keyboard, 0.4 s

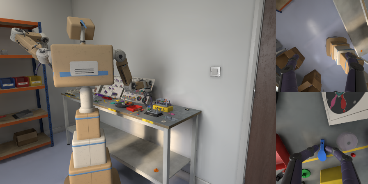R 99 486 1789, 0 100 0, 89 0 46, 19, tips 0 -18 146, 0 17 146. L -843 122 1623, 0 100 0, 96 0 27, 126, tips 0 75 146, 0 -74 147. Base. Camera 501, 0 19 98, 100 1 0

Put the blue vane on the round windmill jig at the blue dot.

R> x11 thumb 0 6 0 index 0 -6 0
